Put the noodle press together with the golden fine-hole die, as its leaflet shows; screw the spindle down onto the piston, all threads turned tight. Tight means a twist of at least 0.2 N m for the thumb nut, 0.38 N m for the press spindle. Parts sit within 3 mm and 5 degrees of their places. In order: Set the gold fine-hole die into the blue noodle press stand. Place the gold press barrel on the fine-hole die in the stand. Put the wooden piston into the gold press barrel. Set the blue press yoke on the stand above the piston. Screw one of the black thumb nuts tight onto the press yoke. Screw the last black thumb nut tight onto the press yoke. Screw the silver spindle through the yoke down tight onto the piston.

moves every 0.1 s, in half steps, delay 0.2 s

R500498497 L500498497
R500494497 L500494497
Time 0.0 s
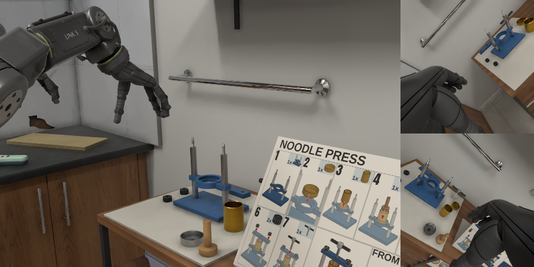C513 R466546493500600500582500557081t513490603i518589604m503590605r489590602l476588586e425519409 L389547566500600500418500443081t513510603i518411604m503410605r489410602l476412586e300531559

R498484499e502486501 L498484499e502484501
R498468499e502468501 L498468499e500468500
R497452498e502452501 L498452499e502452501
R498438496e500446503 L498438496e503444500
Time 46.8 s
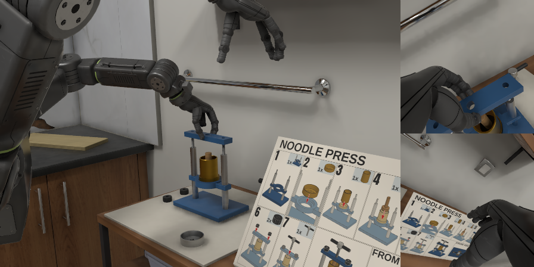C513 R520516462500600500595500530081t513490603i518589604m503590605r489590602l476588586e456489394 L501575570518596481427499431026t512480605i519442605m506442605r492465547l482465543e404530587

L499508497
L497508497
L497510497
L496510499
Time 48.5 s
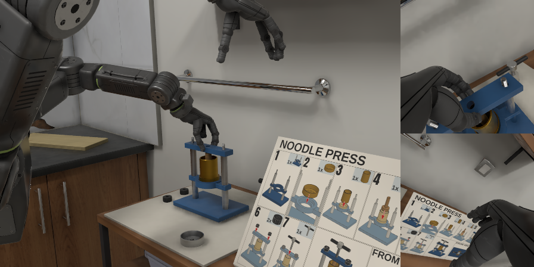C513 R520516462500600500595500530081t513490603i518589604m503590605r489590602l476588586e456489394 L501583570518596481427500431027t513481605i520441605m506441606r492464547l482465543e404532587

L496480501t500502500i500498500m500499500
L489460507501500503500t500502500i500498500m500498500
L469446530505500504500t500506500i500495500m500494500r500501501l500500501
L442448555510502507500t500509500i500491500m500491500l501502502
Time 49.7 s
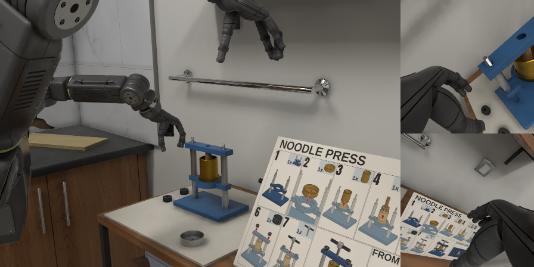C513 R520516462500600500595500530081t513490603i518589604m503590605r489590602l476588586e456489394 L472593589502600498423501436048t512491605i520431605m506430606r492466555l482467547e379544592

L487628496e513528504
L493600496e520522504
L495558496e515512500
hold
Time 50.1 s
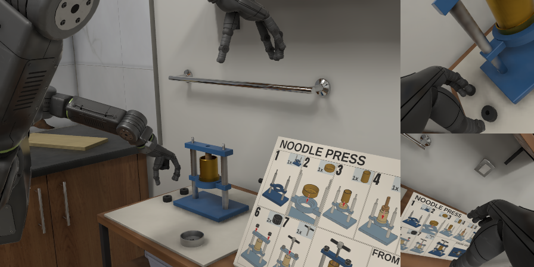C513 R520516462500600500595500530081t513490603i518589604m503590605r489590602l476588586e456489394 L469616589500600500422500437048t512491605i520431605m506430606r492467555l482467550e380550592

hold
hold
hold
hold
hold
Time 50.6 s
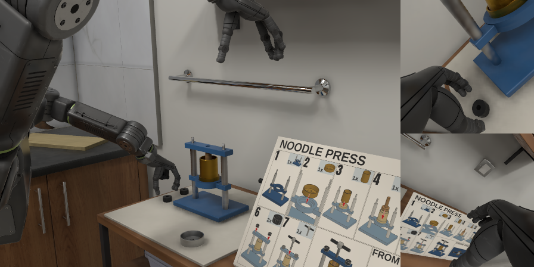C513 R520516462500600500595500530081t513490603i518589604m503590605r489590602l476588586e456489394 L469619589500600500422500437048t512491605i520431605m506430606r492467555l482467550e381551592

L501496498
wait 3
L501512498t500498500i500503500m500503500
L501526498t500496500i500505500m500505500
L499534497t500496500i500505500m500505500
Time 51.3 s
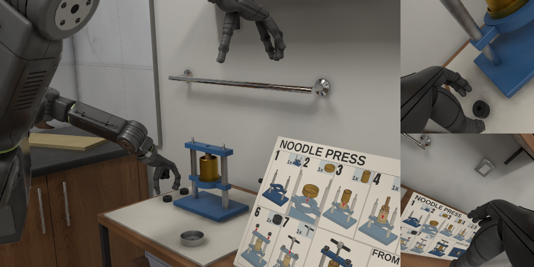C513 R520516462500600500595500530081t513490603i518589604m503590605r489590602l476588586e456489394 L469619589500600500422500437048t512491605i520431605m506431606r492467555l482467550e381551592

L499530497t500496500i500505500m500506500
L499520497t500496500i500505500m500506500
L499510497501498498500t500496500i500506500m500506500
Lt500495500i500506500m500506500
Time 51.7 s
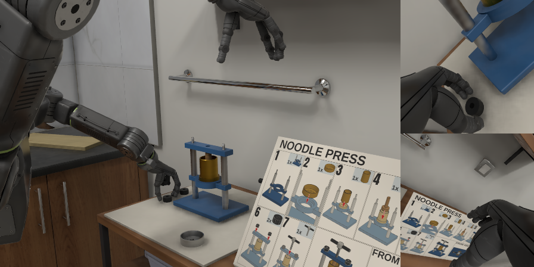C513 R520516462500600500595500530081t513490603i518589604m503590605r489590602l476588586e456489394 L469625589500600500422500437037t513487605i520437606m506437606r492467555l482467550e383551592

Lt500495500i500506500m500506500
Lt500495500i500506500m500506500
Lt500495500i500506500m500506500
Lt500499500i500506500m500501500
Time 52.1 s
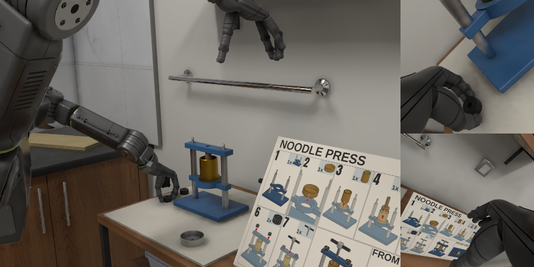C513 R520516462500600500595500530081t513490603i518589604m503590605r489590602l476588586e456489394 L469626589500600500423500436024t513481605i520444606m506444606r492467555l482467550e383552592

Lt500494498i500502499m499503498l500500499
L498496499t501489497i499503498m499505497r500499498l500500498
L499488497t502484496i499504498m499506497r500500497
L498462493t501486497i499506498m500506498l500500498
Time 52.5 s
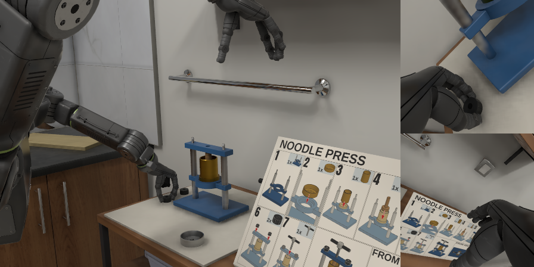C513 R520516462500600500595500530081t513490603i518589604m503590605r489590602l476588586e456489394 L469626589500600500423500436022t512481605i520447606m505446605r492467555l482467550e383552592

L500436481r500500498l501500498
L499408456r500500498
L504390428r500500498l501500498
L513382407
